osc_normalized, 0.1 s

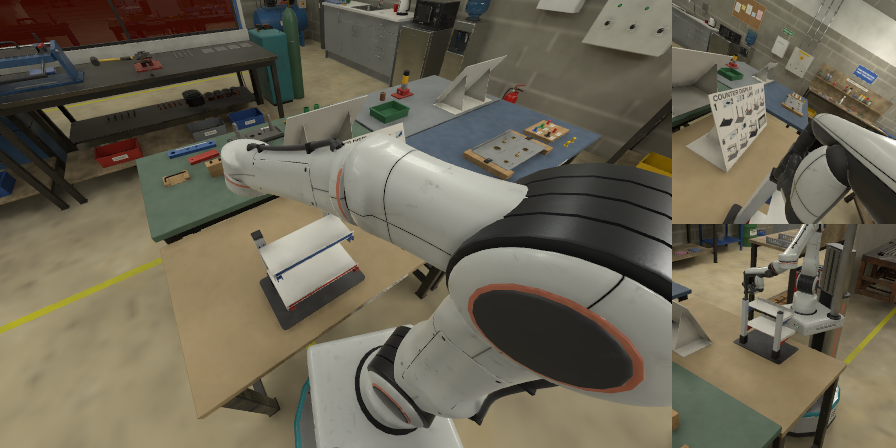R 506 71 294, 21 -15 -96, 38 -90 22, 0, tips 30 62 114, 25 66 176, 9 62 105, -14 57 94, -31 55 85. Base. Head -11 49. Camera 17 142 756, 64 -13 -76, -20 -98 0

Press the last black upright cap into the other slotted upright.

[0.000, 0.000, 0.000, 0.000, 0.000, 0.000, 1.00, 0.000, 0.000, 0.000, -0.006, 0.008, 0.002, 0.000, 0.000, 0.000, 0.000, 0.000, 0.000, 0.000, 0.000, 0.000, 0.000, 0.000, 0.000, 0.000, 0.000]
